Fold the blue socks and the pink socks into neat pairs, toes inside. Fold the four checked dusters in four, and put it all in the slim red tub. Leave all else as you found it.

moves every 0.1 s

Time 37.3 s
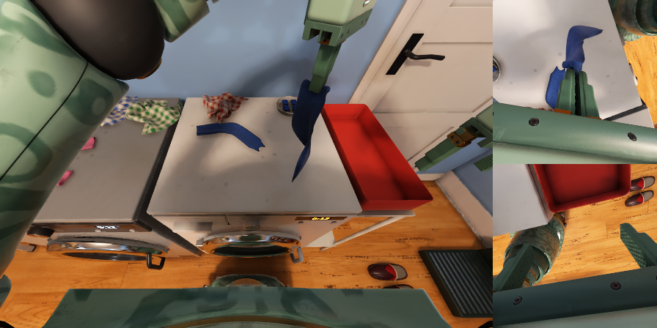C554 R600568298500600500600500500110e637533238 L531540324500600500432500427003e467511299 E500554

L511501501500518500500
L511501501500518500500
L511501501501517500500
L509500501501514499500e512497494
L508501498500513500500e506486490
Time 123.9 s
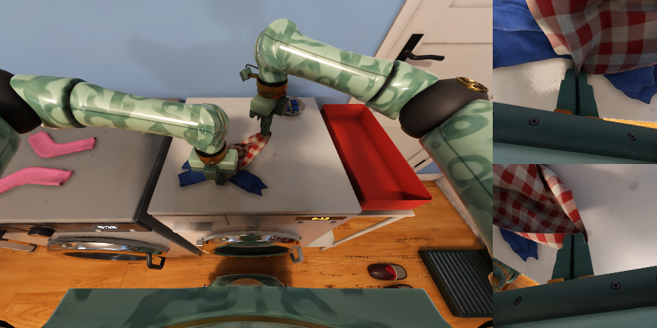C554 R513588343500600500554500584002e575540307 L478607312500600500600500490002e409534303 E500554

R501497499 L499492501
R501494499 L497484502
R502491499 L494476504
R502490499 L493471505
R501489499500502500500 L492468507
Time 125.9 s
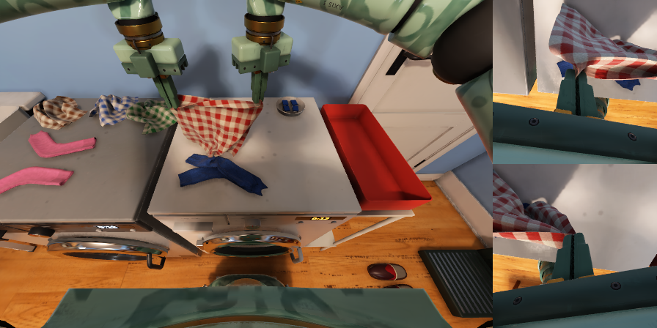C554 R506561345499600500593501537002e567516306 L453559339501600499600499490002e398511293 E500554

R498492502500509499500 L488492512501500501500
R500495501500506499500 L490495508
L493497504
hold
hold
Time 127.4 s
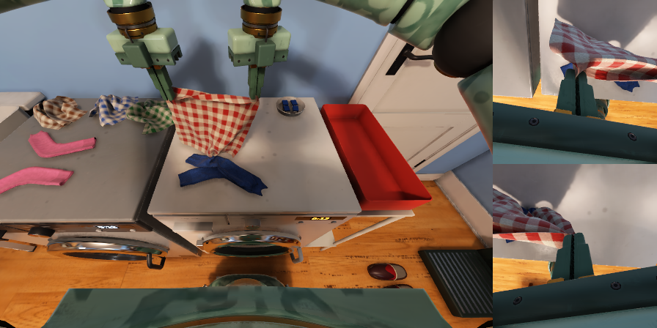C554 R504559345498600500596502530002e565514305 L451557342502600500599498490002e398511293 E500554

hold
hold
hold
hold
hold
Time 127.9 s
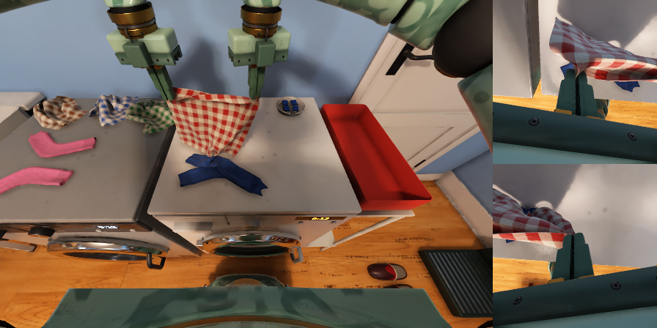C554 R504559345498600500596502530002e565514305 L451557342502600500599498490002e398511293 E500554

R504505506502500498500 L497505506501499502500
R504509513504500498500 L498510514503499502500
R503515520506500498500 L499515522504499502500
R501517523507500498500 L499517526505499502500
R500519524507499498500 L500519528505499501500
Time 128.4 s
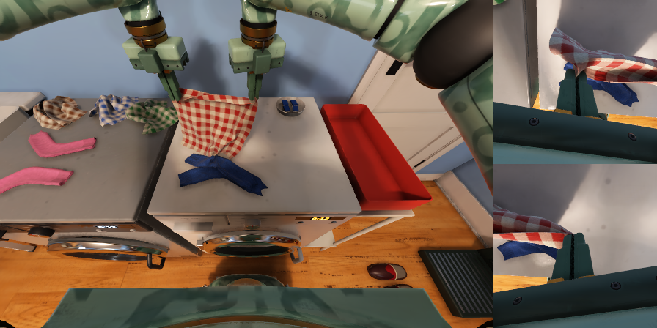C554 R504564352499600507596499529002e563518306 L451562350501600504600500490002e401515296 E500554

R500519525508499499500 L500519528506500501500
R500520525509501500500 L501521528507500501500
R501522525509502500500 L501522526508499501500
R501523524510503500500 L500523524508499500500
R500524524510503501500 L500524524509500500500
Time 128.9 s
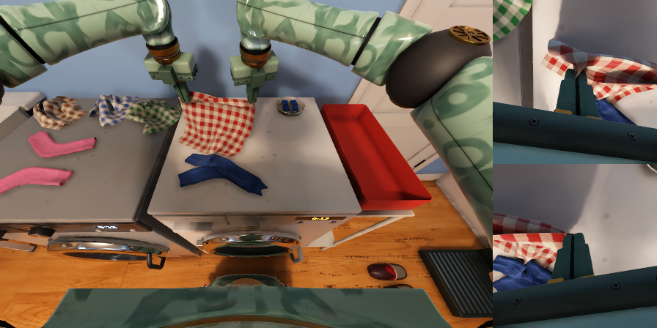C554 R503576366499597523597495525002e560526308 L451575366500599516600501491002e406523301 E500554

R500524524511503501500 L500524524509500500500
R501524524511504501500 L500524523509500500500
R501524523510504501500 L500524523509500500500
R501524523509503500500 L500525523509500500500
R501526522508501500500 L501526522509500500500
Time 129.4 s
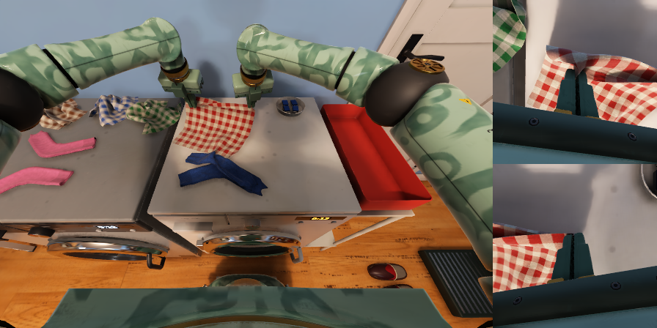C554 R503588378500593538598493519002e558535309 L451586377500596529600503490002e409533303 E500554

R501526521508500500500 L501526520508500500500
R501524518507500500500 L501523518507500500500
R501520515505500499500 L500519515507499500500
R501515511504500499500 L501514511505499500500
R501510507 L501510507504500500500
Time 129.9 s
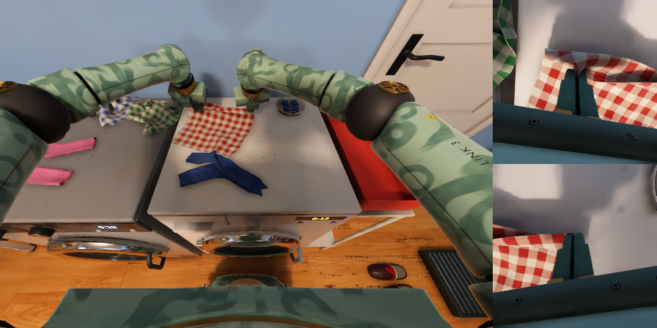C554 R503599387500588547598491517002e553543308 L452598387500592539600504491002e413541304 E500554

R501505504 L501504503
R501501501501500500500 L500501501
hold
hold
L500499499
hold
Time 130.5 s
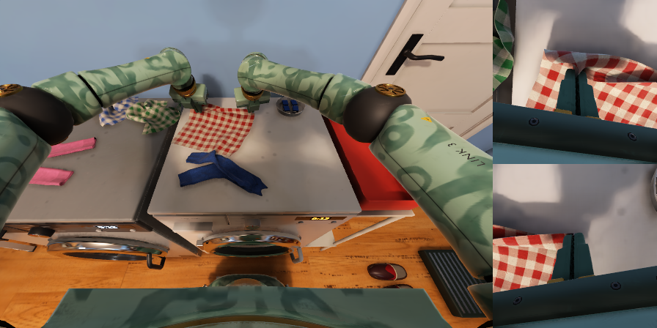C554 R503600388500588548598491518002e553544308 L452599388500591541600504491002e413542304 E500554

hold
hold
R501499501500500500510 L499499501500500500510
R501499504500500500521 L498499504500500500521
R501499506 L498499506
R500499506500500500507 L498499507500500500507
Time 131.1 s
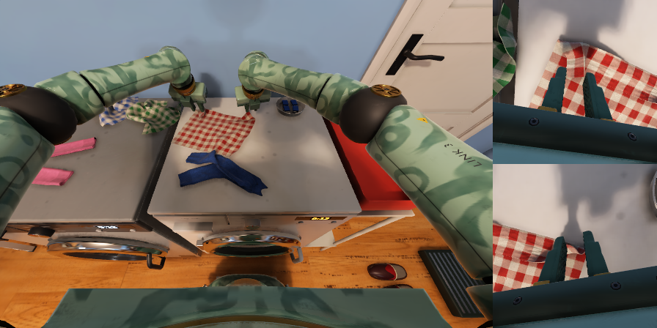C554 R504600389500588548598491518023e551544308 L451598389500591541600504491023e414542305 E500554

R501494505 L497494505
R502488503 L497489503
R502482500 L497482500
R503479496 L497479497
R504481491498498499500 L495480492499503501500
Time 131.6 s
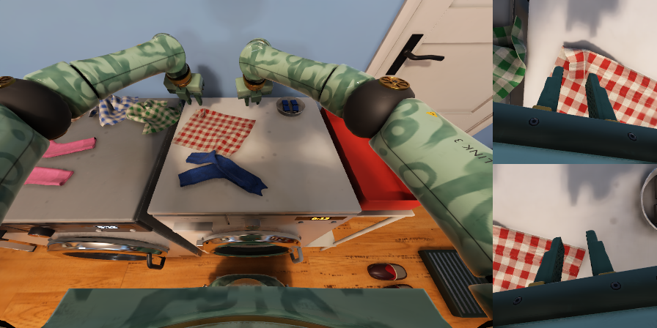C554 R505593390500588548598491518030e551541308 L449591390500591541599504491030e414539305 E500554

R506484485496496499500 L494485487496507502500
R507490477493494499500 L493490483494512502500
R509494471491493498500 L492495479493515503500
R509496469489492497500 L490497476492516504500
R509496468489492498500 L490497475492516503500
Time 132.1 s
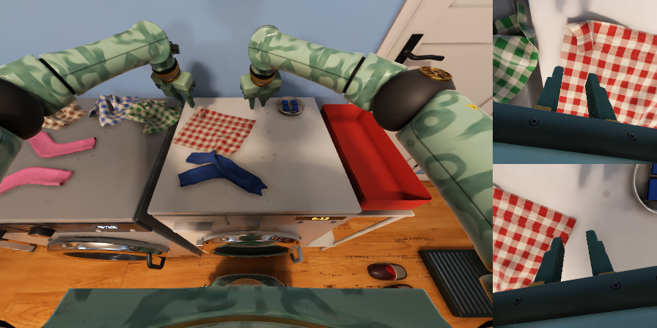C554 R509589378498593536595491529030e562538309 L445588381503595531595507469030e406537302 E500554

R509496468489491498500 L490496476491516503500e488494494
R510496468489491498500 L490496476491517504500e490493495
R509496468489492497500 L490496476491517504500
R509496468489492497500 L490497476492517503500
R509496468489492498500e513491498 L490497476492516503500
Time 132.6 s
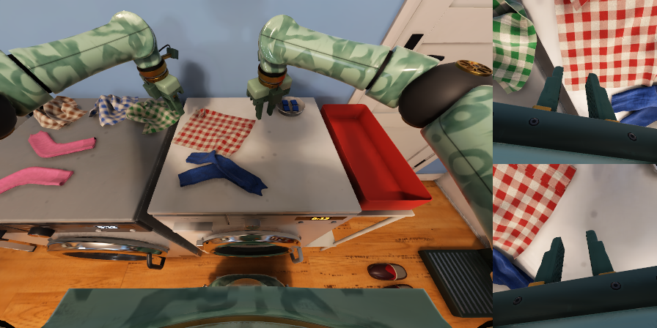C554 R514587360498599516589495546030e572535308 L439586367504599513579505439030e400534299 E500554

R510497468489492498500 L491497476491516504500
R509497472490492498500 L492497478492514503500
R507497476491493498500 L493497482494512503500
R504498482494495498500 L494498487495509502500
R503499488496497499500 L496499491496506501500
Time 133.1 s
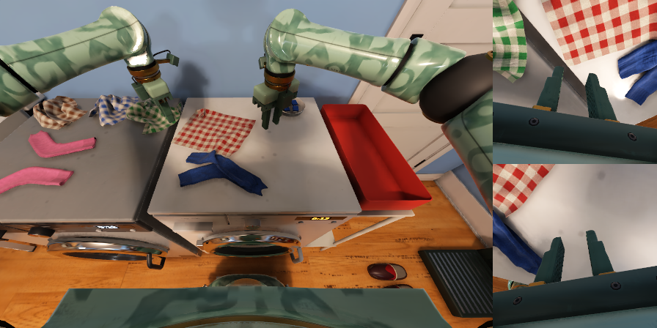C554 R517585349500600502583499556030e577532306 L435585358501600501564500423030e397533297 E500554

R502499494 L498500495498503501500
hold
hold
hold
R497503492499499500503 L504502495500504500500
R493506484500497500505 L508506489500509500500
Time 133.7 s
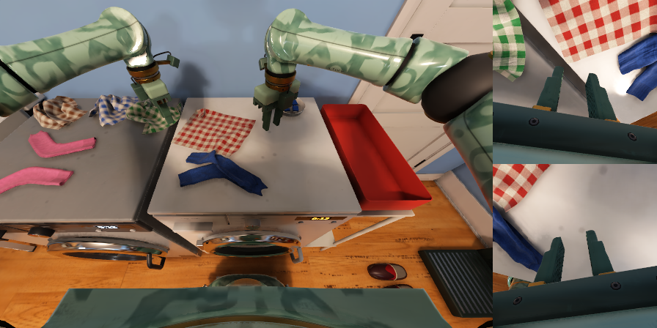C554 R517586347500600500582500557031e578532306 L436585357500600500561500420030e396533296 E500554

R488509477500496500500 L512509484500514500500
R485511472500495500503 L515511481500517500500
R484512469500494500500 L516513480500518499500
R484512469500494500503 L516513479500518499500
R484512469499494500500 L517513479500519500500
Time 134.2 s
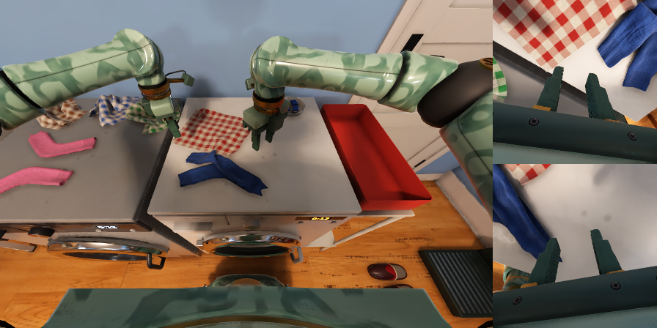C554 R510592332500600501576500565041e578534306 L443592347500600500534500406030e394538295 E500554

R484512469499494500503 L517513479500519500500
R484512470500495500500 L516513479500519500500
R484513470500495500500 L515514480500518500500
R484517471500496500500 L512518483500512499500
R485521474 L509521488500505499500
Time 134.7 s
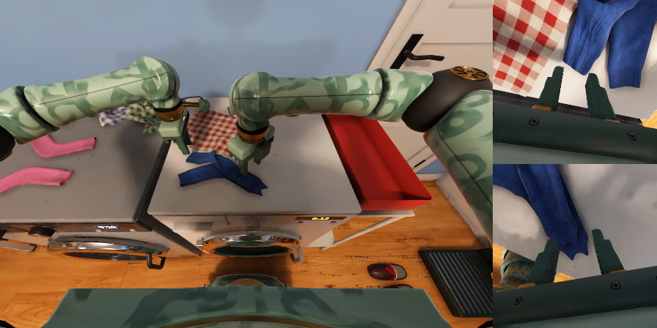C554 R501599317500600500570500572044e573538308 L451600337500600500503500400030e393543294 E500554

R491520485 L504519494500501500500
R497516495e497516499 L501515498
R500513499 L501512499
R500511500 L500510499
R500508500 L500507500
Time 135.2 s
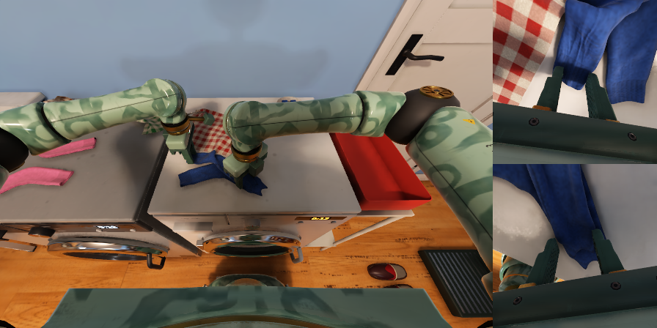C554 R498608313500600500570500572044e570545307 L452608336500600500502500400030e394548294 E500554

R500505500 L500504500
hold
hold
R500500499
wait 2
R501498500
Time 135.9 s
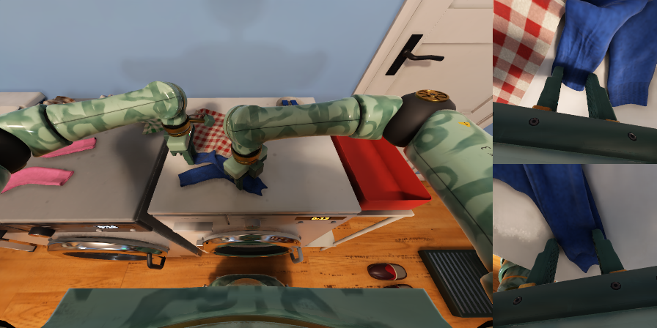C554 R498610313500600500570500572044e570546307 L452609336500600500503500400030e394549294 E500554

R500496500500500500490 L500500500500500500490
L500500500500500500490
hold
R501499499500500500497 L500500499
hold
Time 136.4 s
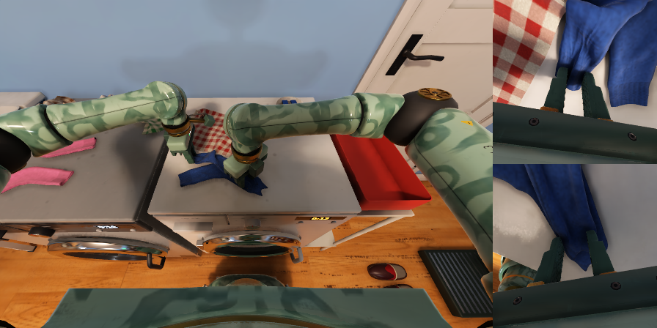C554 R499609313500600500570500572031e571545307 L452609336500600500503500400020e394549294 E500554

R500500500
R499500500500500500490 L500500499500500500494
hold
hold
hold
R501499500500500500490 L500499500500500500494
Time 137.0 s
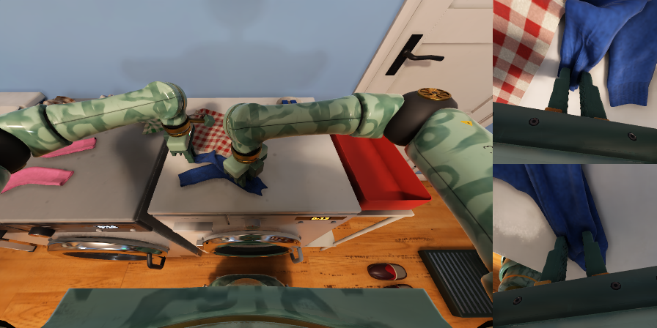C554 R498609313500600500570500572021e570545307 L452609336500600500503500400014e394549294 E500554

hold
hold
R500499499500500500495 L500500499500500500495
R500499499500500500495
hold
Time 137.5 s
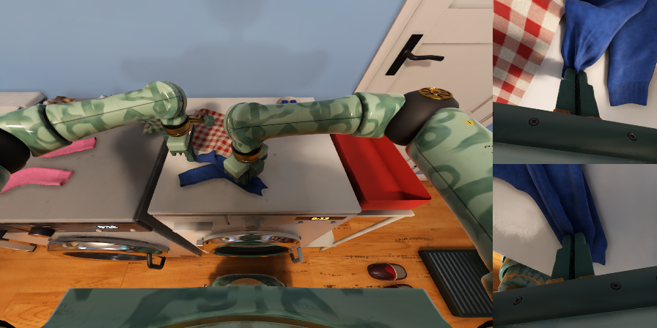C554 R499608313500600500570500572003e571545307 L452609336500600500503500400003e394549294 E500554

hold
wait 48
R501496499 L499494498
R502492499 L499488495
R503487498 L498482493
R505484497 L497480490500499500500
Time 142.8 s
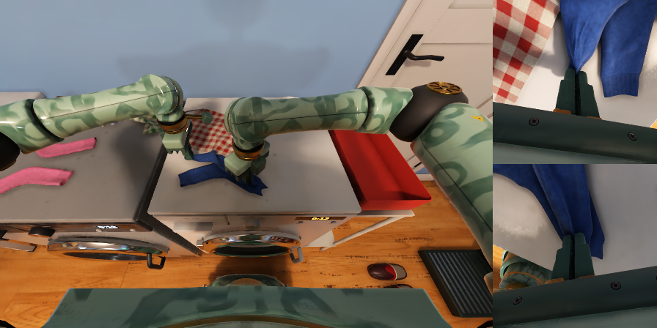C554 R499605313500600500570500572003e572543307 L452605334500600500503500400003e392546293 E500554

R506487496500498500500 L496484486499495500500
R507493496500496500500 L496490481499490500500
R508497496500496500500 L496495478500487500500
R509498495500495500500 L497498477500485500500
R509499495500495500500 L497500477499485500500
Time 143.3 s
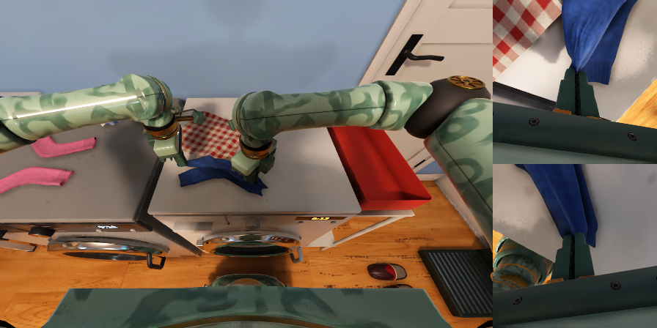C554 R504602310499600500564500577003e576540307 L450600323500600501524501403003e387542289 E500554

R508501495500495500500 L497501478499487500500
R505504496500496499500 L499503480499491500500
R503506496 L500505484499494500500
R502505497500498500500 L500506488
R502503499 L500504492500498501500
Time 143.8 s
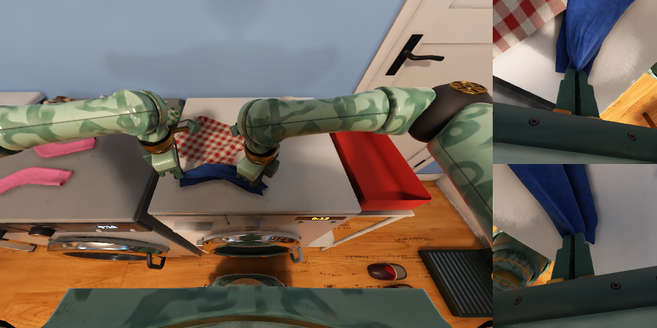C554 R506604309500600500560500580003e578542306 L449603315500600500536500407003e383542286 E500554

R501501499 L500502495
L500500498500499500500
hold
hold
R499502501 L501502500
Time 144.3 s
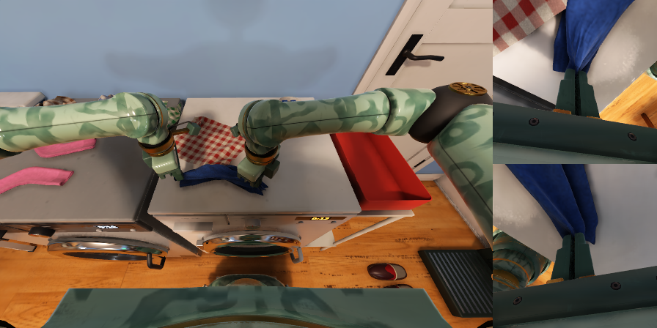C554 R506604309500600500560500580003e578542306 L449603314500600500537500407003e383542286 E500554

R498505501 L502505501
R498506501 L503507501
R498506501 L503507500
R499507501 L502507500
R500507500500500500507 L500507500500500500510
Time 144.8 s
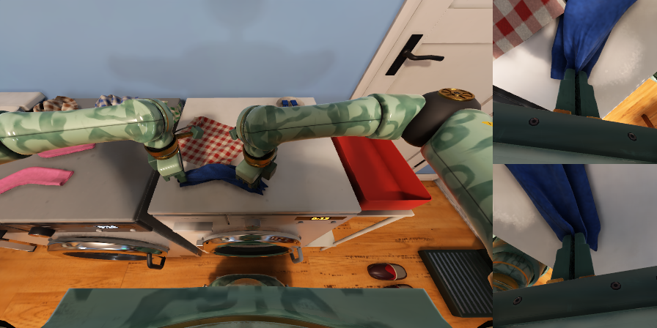C554 R505608309500600500560500580003e577544306 L450607315500600500537500407006e384544287 E500554

R500505500 L500505499500500500506
L500502499
R500500499500500500497
hold
L500500500
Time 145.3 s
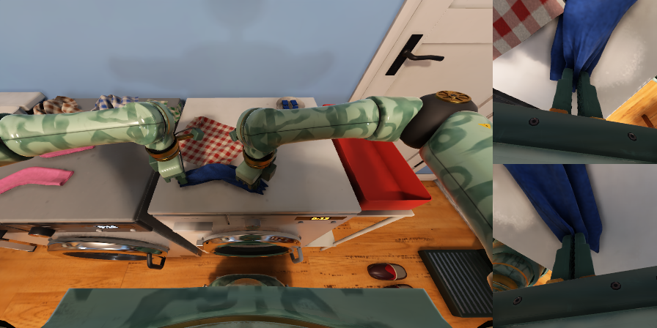C554 R505609309500600500560500580003e577545306 L450608315500600500537500407008e384545287 E500554

R500500500500500500506
hold
hold
hold
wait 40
R500499499500500500510 L500499499500500500509
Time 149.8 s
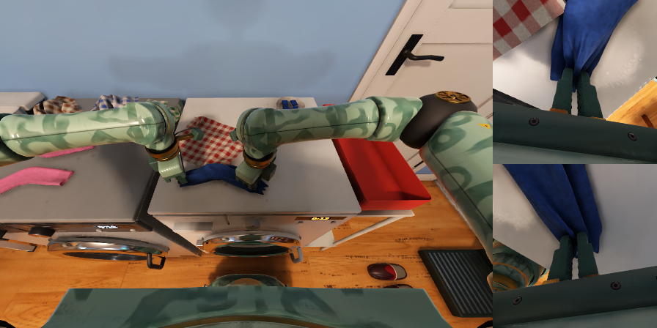C554 R505609309500600500560500580008e577545306 L450608315500600500537500407011e384545287 E500554

hold
hold
hold
R500499500500500500511 L500500500500500500510
L500499500
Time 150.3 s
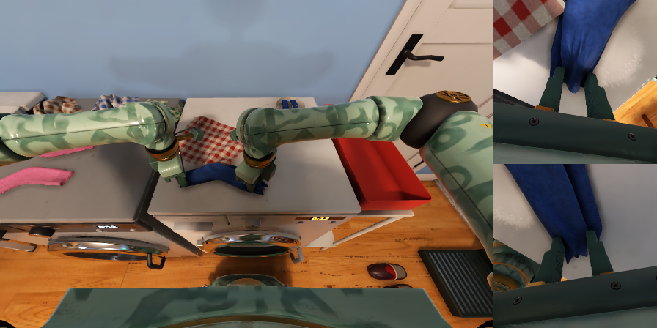C554 R505609309500600500560500580029e577545306 L450608315500600499537500407027e384545287 E500554

R501497499 L500497499500500500503
R505489498 L498489497
R509479497 L496479494
R512470495 L494470491
R512468494500500500503e512479498 L493469491
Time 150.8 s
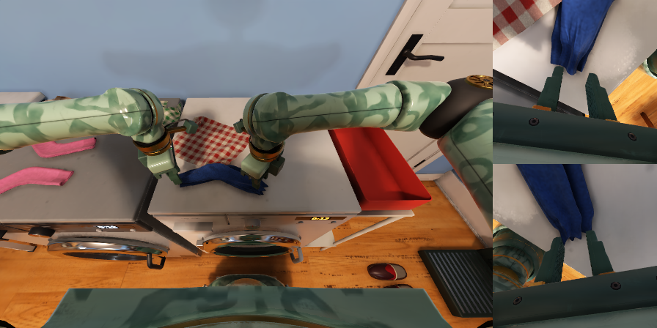C554 R509599308500600500560500580029e581539306 L448598312500600500537500407030e382540285 E500554

R508478496 L496479494
hold
L500499500
R500500500
hold
hold
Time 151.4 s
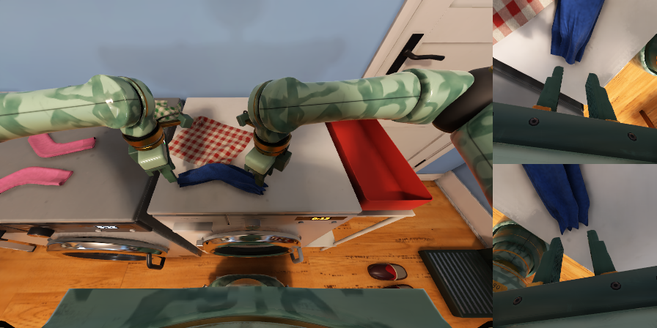C554 R510595307500600500560501580032e583535305 L448594311500600500537500407030e381537284 E500554

R508497500
R517493501
R526489502
R532487503
R535486503
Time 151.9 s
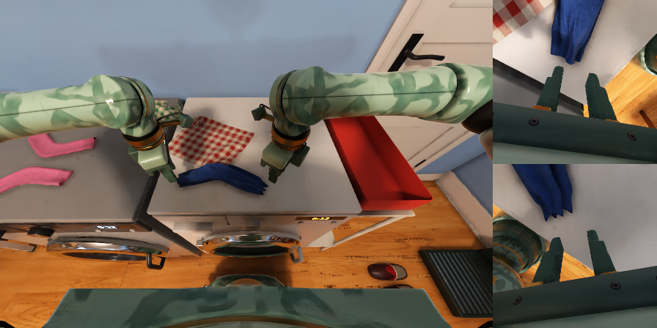C554 R520591308499600500560501580032e593533301 L448594311500600499537499407030e381537284 E500554

R535486503
R535486503501501499500
R535487503500502499500
R535490503500506500500
R536492502500509500500
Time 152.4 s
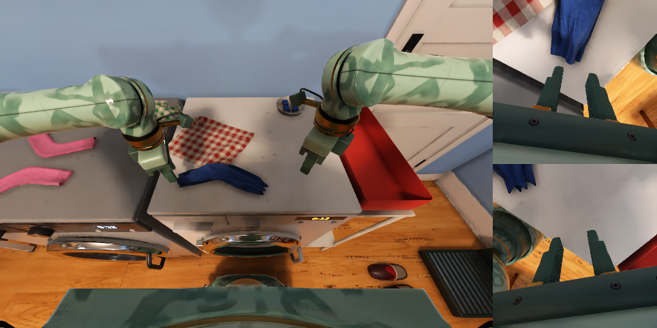C554 R539584310499600500563500578032e609529290 L448594311500600499537499407030e381537284 E500554

R536493501500511499500
R535493501500511499500
R535493502500511500500
R536493502500511500500
R536493502500511500500
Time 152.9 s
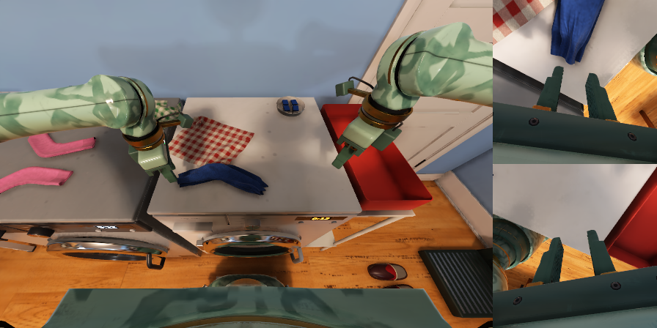C554 R558580311499600500577501563032e622528276 L448594311500600499537499407030e381537284 E500554

R534493502500511499500
R531494502500510499500
R527495501500508499500
R519496501500506500500
R513497501500504500500
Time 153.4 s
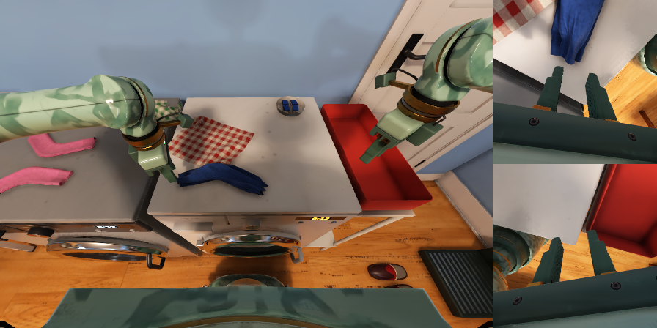C554 R574578312500600500587500550032e629529265 L448594311500600499537500407030e381537284 E500554

hold
R502499500
hold
hold
L507498499501504501500
L515497497501508503504
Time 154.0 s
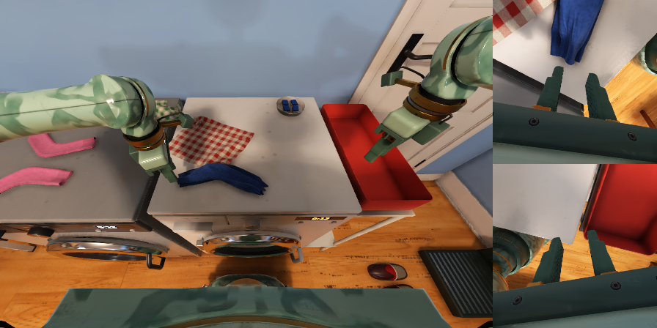C554 R575577313500600500587500548032e629529264 L448594311500600500536500407030e382536285 E500554

L524496496501512505500
L529494495502515506500
L531494495502517506500
L532494495502517506505
L532494495501516506500
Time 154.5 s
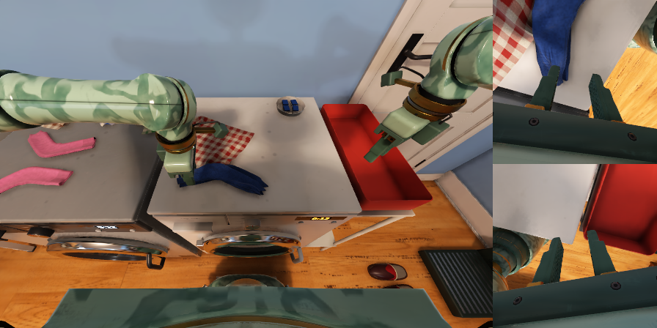C554 R575577313500600500587500548032e629529264 L463592309489599504508505400039e398532297 E500554

L532494495502516507500
L532497495502516508500
L533500496502514509500
L533505496502512512500
L534508497502511513500
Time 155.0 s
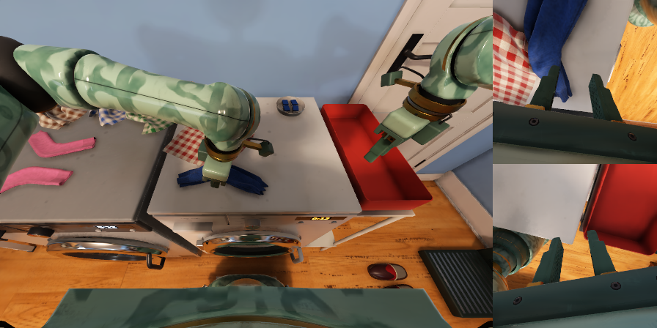C554 R575577313500600500587500548032e629529264 L481591307474596512480507402039e425526307 E500554

L534509497502511514500
L534509497503511514500e563500499
L534509497503511513500e561503494
L534509497502511513500e558505490
L531510498502510513500e553508487
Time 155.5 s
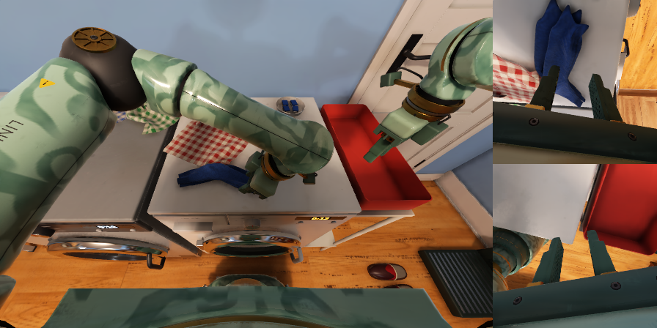C554 R575578313500600500587500548032e629529264 L497596306455587522462504408039e457526306 E500554

L527512500502509511500
L513517505502505506500
R499499499 L499522508501502502500
L495518507
L497512503
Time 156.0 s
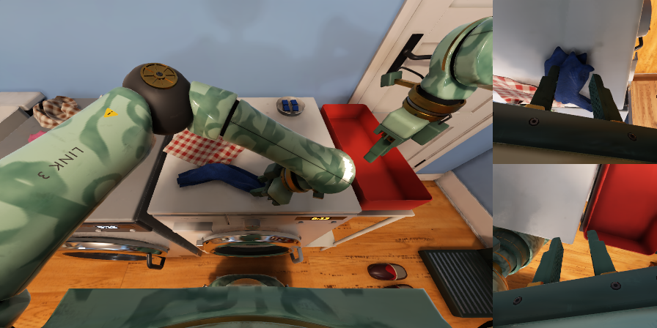C554 R575578313500600500587500549032e629529264 L505605308446579528452499412039e469534302 E500554

L500507500
L500505499
L500504499
L500503500
hold
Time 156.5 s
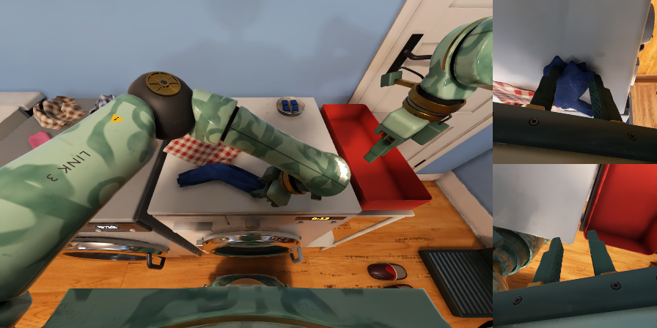C554 R575578313500600500587500548032e629529264 L505608309446579529452500412039e469536302 E500554

hold
hold
L499502499499500500503
L499502499499500500492
hold
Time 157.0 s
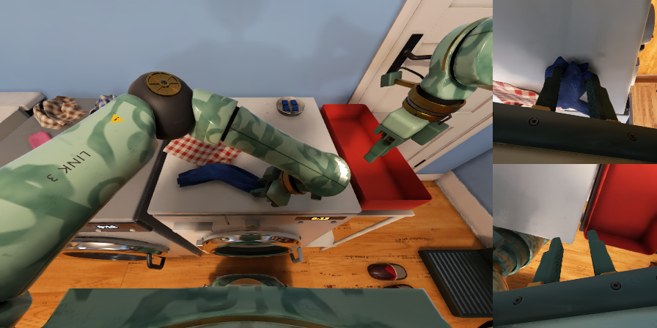C554 R575578313500600500587500548032e629529264 L505608309446579529452500412031e469536302 E500554

hold
L499501499
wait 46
L499501499500500500490
hold
L499501499499500500497
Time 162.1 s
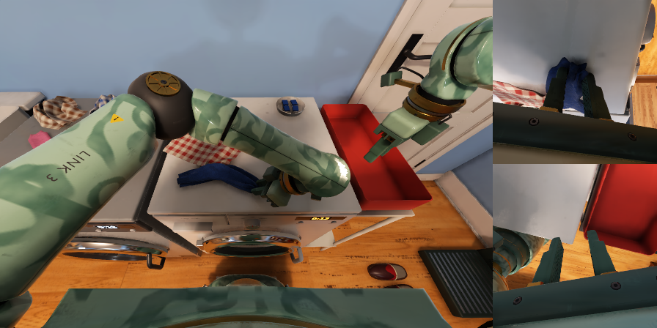C554 R575578313500600500587500548032e629529264 L505608309447579529452500412018e469536302 E500554

hold
hold
hold
L499501499500499500491
hold
hold
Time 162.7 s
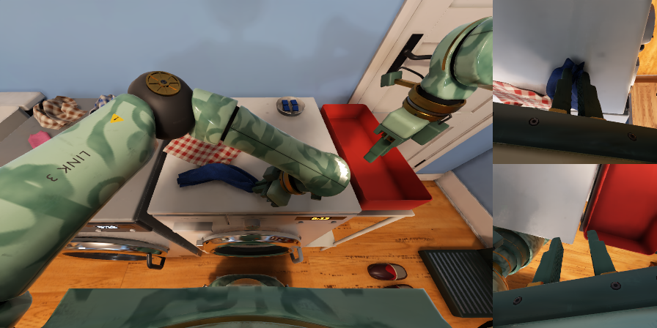C554 R575578313500600500587500548032e629529264 L505608309446579529453500412009e469536302 E500554

hold
L499500499499500500495
L499500499499500500495
hold
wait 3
L499496501498500496500
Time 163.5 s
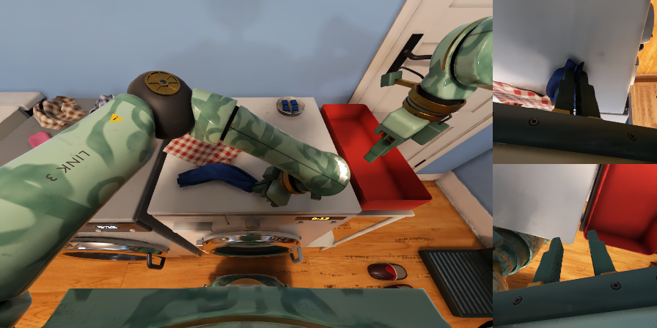C554 R575578313500600500587500548032e629529264 L505608309446579528453499412005e469536302 E500554

L498492502496500492500
L496487502494500488500
L495484502492500486500
L493484503492499484500e456506510
L492485504492498484500e454510508
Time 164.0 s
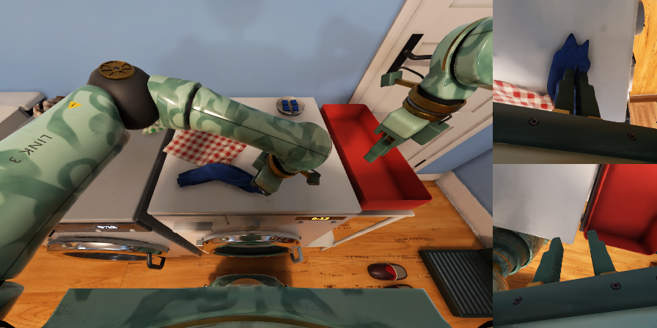C554 R575578313500600500587500548032e629529264 L503602310463591520452500412005e452536307 E500554

L490487505492497484500
L490489505492497485500
L490489505492497484500
L490490505492497484500
L489491505492497484500
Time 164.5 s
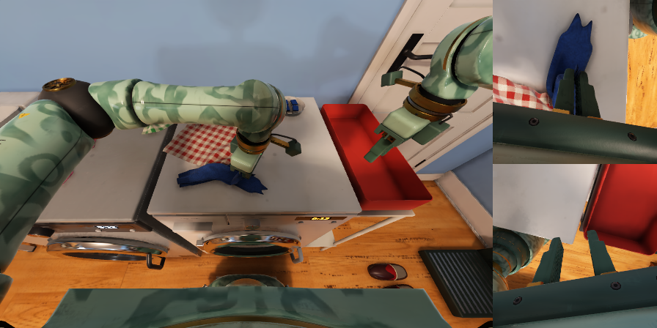C554 R575577313500600500587500548032e629529264 L498595312494600503457500410005e429542308 E500554

L489492505492497484500
L488495505493497484500
L487498505494497483500
L487500505495497483500
L486500505495496483500
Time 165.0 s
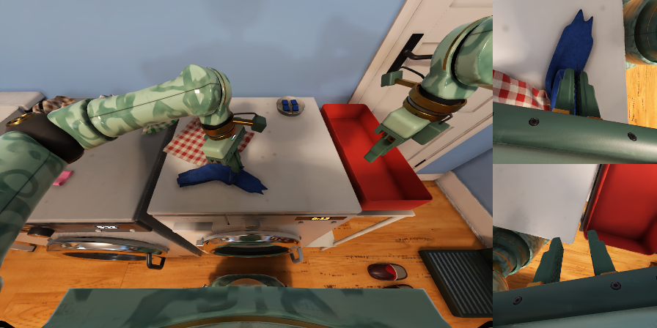C554 R575577313500600500587500548032e629529264 L491593315524597492462502408005e409554301 E500554

L486500505495496483500
L486500506494497483500e474525476
L487503505494497484500
L487507505494497484500
L486509505494497483500
